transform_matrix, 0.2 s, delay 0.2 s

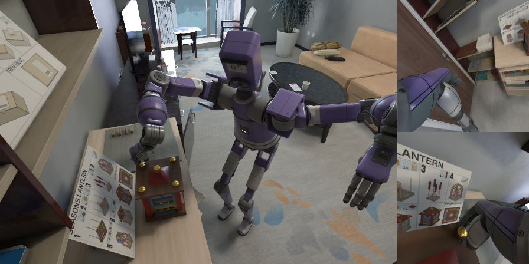R 567 -193 209, 0 5 -100, 15 -99 -5, 16, tips 6 31 123, 24 60 124, 7 63 124, -10 42 58. L 301 501 367, 0 0 -100, -100 0 0, 96, tips 15 12 123, 21 -106 124, 4 -106 125, -13 -107 122. Base. Camera 860 422 893, -57 -53 -63, -66 75 -4
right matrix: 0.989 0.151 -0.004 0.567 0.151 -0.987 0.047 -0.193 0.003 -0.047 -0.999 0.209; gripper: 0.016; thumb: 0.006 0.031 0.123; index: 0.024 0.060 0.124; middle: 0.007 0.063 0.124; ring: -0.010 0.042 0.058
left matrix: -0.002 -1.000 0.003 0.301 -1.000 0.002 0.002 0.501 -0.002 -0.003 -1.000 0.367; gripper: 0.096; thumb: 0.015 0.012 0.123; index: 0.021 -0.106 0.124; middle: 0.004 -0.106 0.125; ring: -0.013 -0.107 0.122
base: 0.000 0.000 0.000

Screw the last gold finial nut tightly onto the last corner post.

right matrix: 0.973 -0.231 0.014 0.566 -0.231 -0.972 0.045 -0.194 0.003 -0.046 -0.999 0.208; gripper: 0.000; thumb: 0.025 0.061 0.110; index: 0.021 0.049 0.120; middle: 0.006 0.050 0.118; ring: -0.010 0.043 0.056
left matrix: -0.002 -1.000 0.004 0.300 -1.000 0.002 0.001 0.500 -0.001 -0.004 -1.000 0.368
